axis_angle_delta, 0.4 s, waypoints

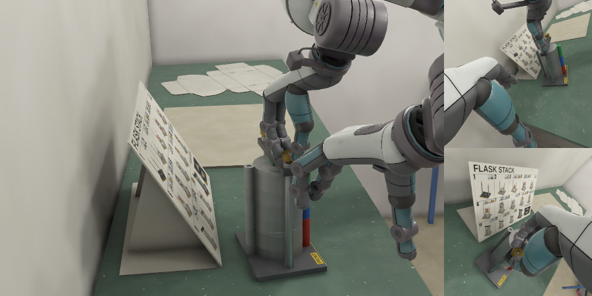R 593 218 245, 0 1 -100, 48 -88 -1, 16, tips 21 40 153, 34 76 154, 9 76 154. L 552 501 262, 3 -23 -97, -66 73 -19, 119, tips 22 14 152, 30 -130 154, 6 -130 154. Base. Camera 734 1163 620, -3 -93 -36, -100 4 -4

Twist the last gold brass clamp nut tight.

right position: 0.0 0.2 0.1; rotation: -0.04 0.00 -1.00 19.9; gripper: 0.1; thumb: 0.1 1.5 -0.5; index: -0.1 -0.7 -0.2; middle: -0.1 -0.8 -0.4
left position: -0.1 0.1 0.0; rotation: -0.84 -0.55 0.05 0.2
base: 0.0 0.0 0.0
